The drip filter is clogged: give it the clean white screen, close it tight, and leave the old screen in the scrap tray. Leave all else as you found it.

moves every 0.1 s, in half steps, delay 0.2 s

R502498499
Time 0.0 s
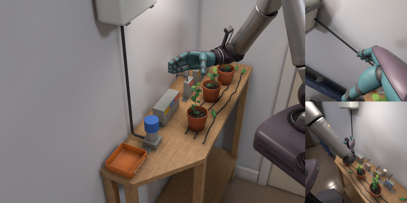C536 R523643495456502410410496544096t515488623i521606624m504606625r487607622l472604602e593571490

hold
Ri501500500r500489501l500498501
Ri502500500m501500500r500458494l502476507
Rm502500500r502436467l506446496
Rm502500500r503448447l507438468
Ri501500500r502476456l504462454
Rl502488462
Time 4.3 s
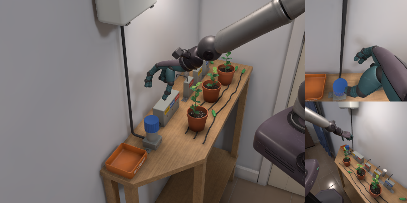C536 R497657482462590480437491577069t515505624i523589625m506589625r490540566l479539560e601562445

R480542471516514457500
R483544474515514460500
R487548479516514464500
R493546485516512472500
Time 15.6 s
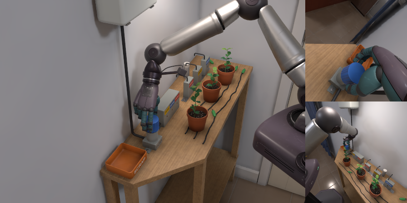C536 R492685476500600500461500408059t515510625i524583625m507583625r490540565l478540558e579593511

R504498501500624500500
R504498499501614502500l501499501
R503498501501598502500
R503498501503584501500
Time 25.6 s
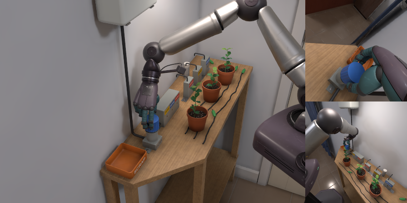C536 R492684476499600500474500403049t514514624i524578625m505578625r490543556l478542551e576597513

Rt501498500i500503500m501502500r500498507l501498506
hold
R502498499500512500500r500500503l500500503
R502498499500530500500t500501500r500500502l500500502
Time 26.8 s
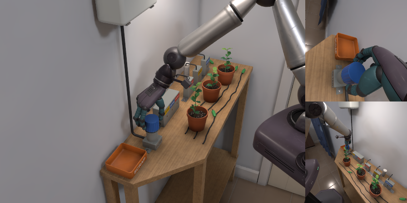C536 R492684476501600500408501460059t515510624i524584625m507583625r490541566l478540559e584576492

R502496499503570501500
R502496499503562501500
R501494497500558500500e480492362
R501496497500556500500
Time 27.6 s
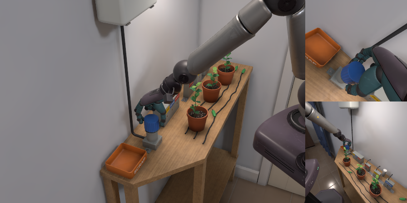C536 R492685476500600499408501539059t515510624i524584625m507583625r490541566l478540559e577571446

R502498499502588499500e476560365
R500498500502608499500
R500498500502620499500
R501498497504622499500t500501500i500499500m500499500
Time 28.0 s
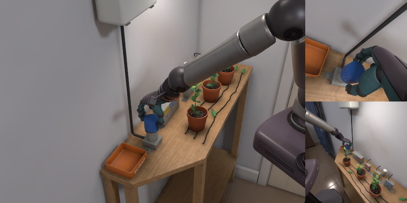C536 R492684476500600499435501576059t515510624i524584625m507583625r490541566l478540559e574580423

R501500497502604499500t500505500i500495500m500495500
R504500499502580499500
R504502501499542498500t500505500i500495500m500495500
R504500501499500498500t500504500i500495500m500495500
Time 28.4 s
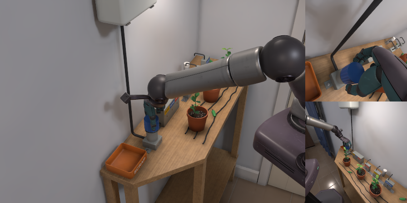C536 R492684476499600500497500600054t515512624i524581625m507581625r490541566l478540559e566594411

R503500501499458498500t500504500i500495500m500495500
R502500499500422500500t501509499m500496499r500500499
R502500499500396500500t502526494i499488498m499489496r500500497l501500498
R502500499500376500500t503541487i498481496m499482494
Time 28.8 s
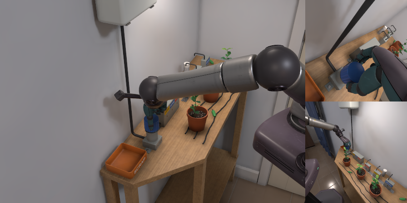C536 R492684476500600500495500600047t515515625i524577626m507577626r490541566l478540559e567591412

R502500499500380500500t503541486i498480495m499481494r500500497l501500497
R502498499501396502500i498478494m500480493r500500497
R502500499499414503500t502537488i498480495m500481494r500500497l500500498
R502500499498424501500t501530492i498483497m500485496r500500497l500500498e520456636
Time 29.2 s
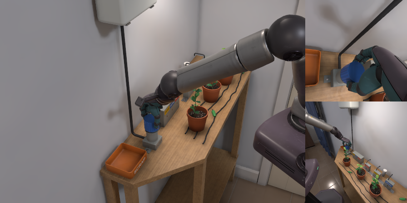C536 R492684476501600500433501575043t516518624i524576625m505576625r490541563l479540557e575576429

R502500499498432501500t501525494i499486498m500487497r500500497l500500498
R502500499500436500500t501520496i499489498m500490498l500501498
R502500499500440500500t501515498i499491499m501492499r500501497l500501498e518488637
R502500499500442500500t500513498i499492499m501493499l500501498
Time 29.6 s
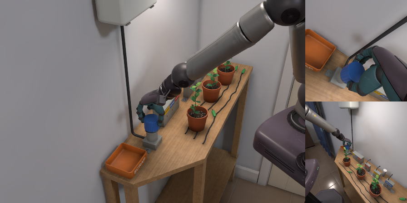C536 R492684476501600500408501538044t515517624i524576625m506576625r490540559l479540554e579570452

R504500499498444501500l500501498
R504500499498438501500t501519497i499491499m500491498r499501499e518520639
R504500499497432499500t502524495i499488498m500488497
R504500499497426499500t502526494i499486497m500487496r499501499e514540630
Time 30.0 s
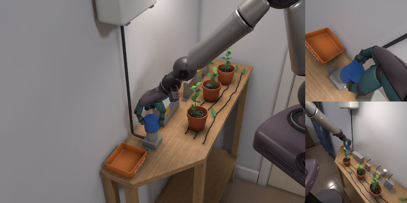C536 R492684476500600501400500505045t514516624i524576625m506576625r490541557l478541552e582570475

R503500497497416499500r500501499
R503500497498396501500i499487498
R504498499498380501500e483592627
R504498499496376501500
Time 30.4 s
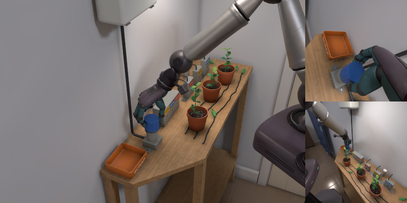C536 R492684476501600501408501461044t514517624i524576625m506576625r490542556l478542551e584578496

R504498499497388499500t503524495i498488498m500489497
R504498499497412499500
R504498499500440500500t502514498i499493499m500493499
R504498499500466500500t500503500i500499500m500499500
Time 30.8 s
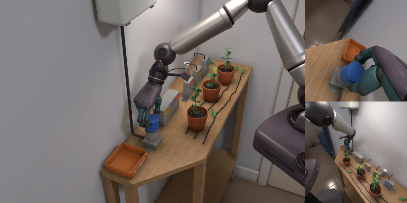C536 R492684476500600500454500411044t514516624i524576626m507576625r490543556l478541551e578593511

R504498499500490500500t499498500i501502500m500502500
R504500499500516500500t499497500i500504500m500504500
R504500501500542500500t500494500i500507500m500507500r500499501l500499501
R504498501500572500500r500497503l501498503
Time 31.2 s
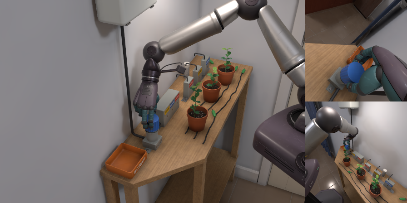C536 R492684476500600500473500404048t514514625i524577626m506577625r490543556l478541551e576595511

R502498499500598500500t501497500r500498506l501498505
R502498499500620500500t501500500i500501500m500501500l500500504
R504500499500624500500r500500503l500500503
R504498501501612502500r500500502
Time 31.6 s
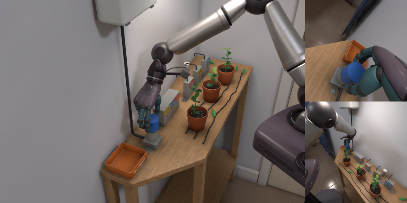C536 R492684476501600500435501424059t514509625i524584626m506583625r490540560l479539555e583584505

R503498501501596502500r500500502l500500502
R503496501501584502500r500500502
R502496499501574502500r500500502l500500502e480462357
R502496499503566501500r500500502
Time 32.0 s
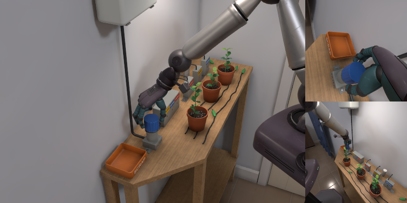C536 R492684476501600500402501479059t515510625i524584626m506583625r490540563l478540557e583572483

R502496499503560501500r500500502e480488362
R502496499502556499500l501500501
R502496499502556499500
R502496499502562499500e480518355
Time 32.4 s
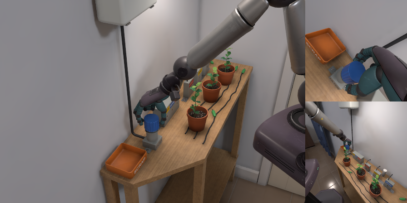C536 R492684476500600499402500519059t515510625i524584626m506583625r490540566l478540559e580569460

R500496500502568499500
R500496500502572499500e480540362
R500498500502578499500
R502498499502596499500e472572364
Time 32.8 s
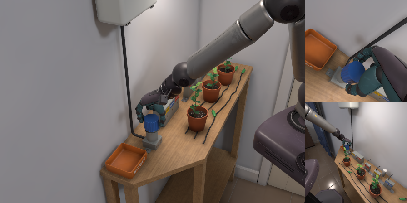C536 R492684476501600499415501553059t515510625i524584626m506583625r490540566l479540560e576573437

R502498499502616499500
R501496497504622501500
R501498497504616499500t500507500i500493500m500495500
R503500497502592499500t500510500i500490500
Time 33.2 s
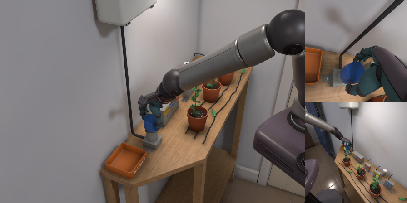C536 R492684476500600499458501591059t515510625i524584626m506583625r490540566l479540560e571586416

R504502499499564498500t500504500i500495500m500495500
R504502501499520498500t500504500m500495500
R504502501499480498500t501501500i499497500m500499500
R504500501500438500500t502519497i498489498m500492498r500500498l500500499
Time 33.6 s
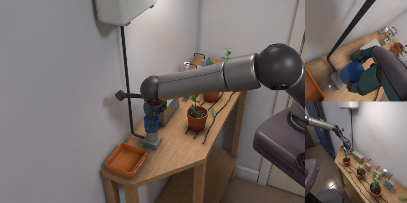C536 R492683476500600500508500600048t515516625i524578626m506579625r490540566l479540560e565596411

R503500501500408500500t502535490i498481496m499485495r500500497l500500497
R503500501500384500500t503543484i498477494m499481493
R503500501500376500500t502540486i498479495m499483495r500500497
R504500501500386500500t502537488i498479495m500483495r500500497l501501498
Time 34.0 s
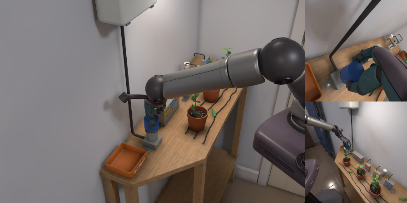C536 R492684476500600500473500596044t516518625i524576625m506577625r490540564l479540558e571586416

R504500501500402500500t501533490i498481496m500485496l501501498
R502500499500416500500t500527493i498484497m500488497r500500497l501501498
R502500499501424502500t498518496i499489498m500492498l500500498e520460643
R503500501501432502500t498513498i499491499m500494500r500501497l500500498
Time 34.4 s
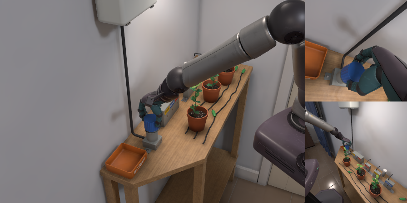C536 R492684476501600500420501561043t516518624i524576625m506577625r490540561l479541555e577572438

R504500501501438502500t498511498i500492499m501496500l500500498e518484637
R504500501500442500500t499512498i499492499m501495499r500501498l500501498
R504500501498442501500t500518497i499490498m500492498e520506636
R503500501497438499500t501524495i498486498m500489497r499501499
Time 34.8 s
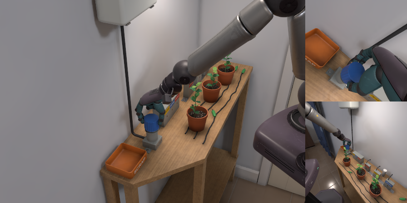C536 R492683476500600501403500525045t514517624i524576626m506577625r490541558l479541553e580569461

R503500501497432499500t502527493i498485497m499487497e520528643
R503500501498426501500t502528493i498485497r500501499l500500499
R503500501498420501500t502527493r500501499
R503498501498404501500t502526494m500488497
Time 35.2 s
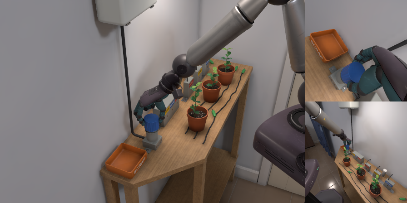C536 R492683476501600501401501489044t514517624i524575625m506577625r490542557l478542552e583572484

R503498501498384501500e493592637
R503498501498376501500t502524495i499487498m500490498
R503498501498380501500t501523495i499488498r500501500
R503498501498402501500t501521496m500491498
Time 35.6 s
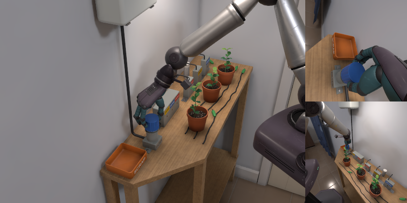C536 R492683476501600501423501436044t514517624i524575625m506576625r490542556l478542551e583585506

R503498501498428501500t501517497i499491499m500493499
R503498501498456501500t500507499i499497499m500497499
Rt500499500i500501500m500501500r500499500
R502500499500490500500t500497500i500503500m500503500
